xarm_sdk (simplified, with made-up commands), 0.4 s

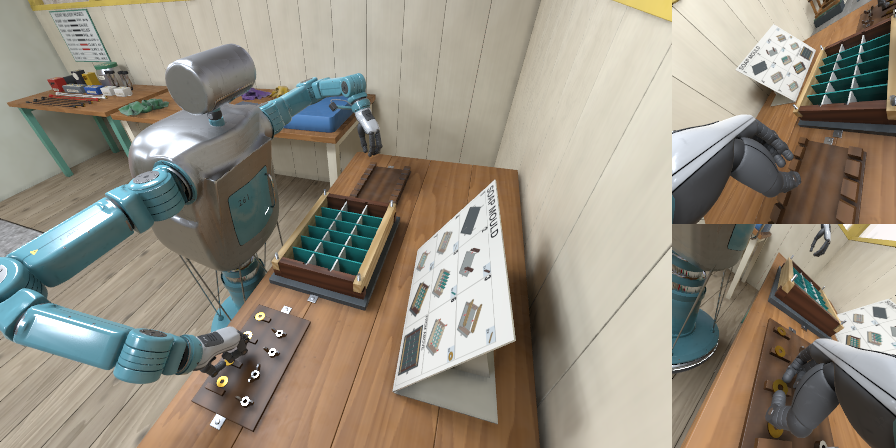R 349 -419 17, 0 0 -100, 38 93 0, 7, tips 18 30 107, 18 62 108, 6 43 70. L 425 335 170, 0 0 -100, -82 57 0, 18, tips 15 -30 124, 21 -63 126, 4 -63 125. Base. Camera 726 -630 660, -33 71 -63, 93 37 -7
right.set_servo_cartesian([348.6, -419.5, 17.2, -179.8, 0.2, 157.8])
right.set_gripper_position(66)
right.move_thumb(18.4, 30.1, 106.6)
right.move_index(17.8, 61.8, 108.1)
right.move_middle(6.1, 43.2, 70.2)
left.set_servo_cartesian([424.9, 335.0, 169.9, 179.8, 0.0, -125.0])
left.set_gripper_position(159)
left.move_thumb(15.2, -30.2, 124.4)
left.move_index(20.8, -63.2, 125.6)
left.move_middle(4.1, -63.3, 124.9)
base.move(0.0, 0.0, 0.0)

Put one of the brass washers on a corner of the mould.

right.set_servo_cartesian([349.3, -417.7, 73.7, -179.8, 0.2, 157.7])
right.set_gripper_position(0)
right.move_thumb(18.1, 32.1, 104.8)
right.move_index(18.9, 56.8, 106.0)
right.move_middle(6.1, 43.2, 66.3)
left.set_servo_cartesian([424.8, 335.1, 170.0, 179.9, 0.0, -125.0])
left.set_gripper_position(162)
left.move_thumb(15.4, -30.4, 124.3)
left.move_index(20.9, -63.7, 125.5)
base.move(0.0, -0.1, 0.0)
